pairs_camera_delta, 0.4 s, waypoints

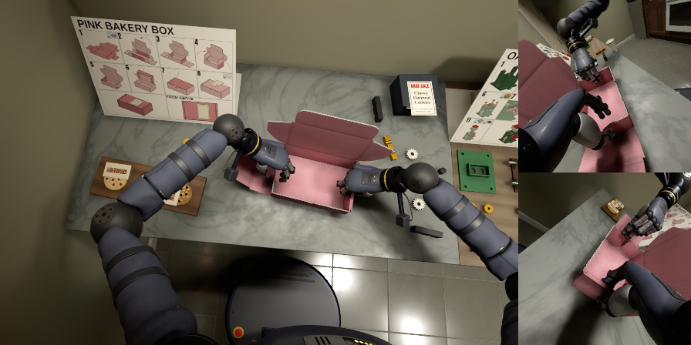R 265 56 925, -1 26 97, -98 -21 5, 6, tips 16 37 124, 23 58 125, 6 58 124, -10 40 62, -21 39 57. L 44 9 890, 6 43 90, -99 -9 11, 26, tips 15 -26 124, 24 -66 126, 7 -67 125, -10 -42 59, -21 -40 53. Base. Camera 947, 1 -26 -97

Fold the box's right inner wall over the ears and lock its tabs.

R: position x=+0 y=+1 z=+2 rotation rx=-0.3 ry=+0.0 rz=+0.1 grip=+8 thumb thumb_x=-1 thumb_y=-4 thumb_z=+2 index index_x=+0 index_y=+3 index_z=+1 middle middle_x=+0 middle_y=+3 middle_z=+1 ring ring_x=+0 ring_y=+0 ring_z=+6 little little_x=+0 little_y=+0 little_z=+2 | L: position x=-49 y=-30 z=-40 rotation rx=+9.9 ry=-0.2 rz=+3.0 grip=+18 thumb thumb_x=+0 thumb_y=+8 thumb_z=+0 index index_x=+0 index_y=-10 index_z=+0 middle middle_x=-1 middle_y=-10 middle_z=+0 ring ring_x=+0 ring_y=+0 ring_z=+6 little little_x=+0 little_y=+1 little_z=+7 | base forward=+0 left=+0 turn_left=+0.0
